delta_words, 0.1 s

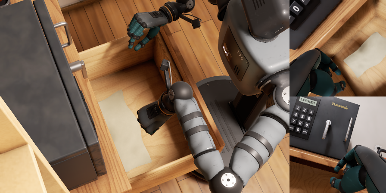R -15 1376 715, -55 56 -62, -64 -76 -12, 6, tips 15 32 124, 15 62 126, 6 44 74, -10 40 66, -21 39 60. L 49 1368 463, 23 97 6, 94 -23 25, 6, tips 15 -32 125, 15 -62 125, 7 -44 74, -10 -40 66, -21 -39 59. Camera 2126, 1 93 37, 100 -1 0

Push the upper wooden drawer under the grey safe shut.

R right 46 up 14 away 24 tipnear 4 tipleft 4 open 1t500500500i500500500m500500500l501500500 L down 1 open 1t500500500i499500500m500500500r500500500l500500500
